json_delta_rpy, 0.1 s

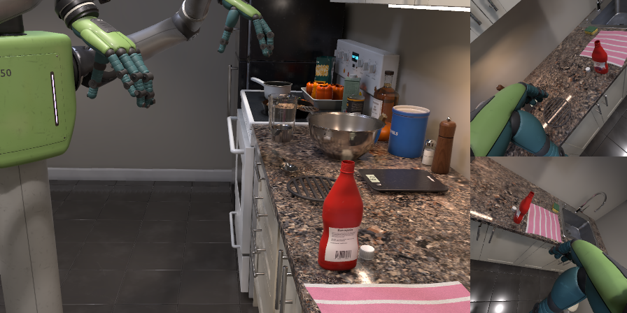R 494 0 341, 0 0 -100, 93 37 0, 96, tips 15 -12 123, 21 106 124, 4 106 125, -13 107 122, -28 104 102. L 399 431 388, 6 -11 -99, -91 -42 0, 96, tips 15 12 123, 21 -106 124, 4 -106 125, -13 -107 122, -28 -104 102. Camera 1197 -466 510, -64 70 -32, 73 68 3

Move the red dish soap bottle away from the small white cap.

{"left": {"position": {"x": 8.9, "y": 14.0, "z": -7.3}, "rotation": {"roll": -2.4, "pitch": -0.7, "yaw": 0.4}}}
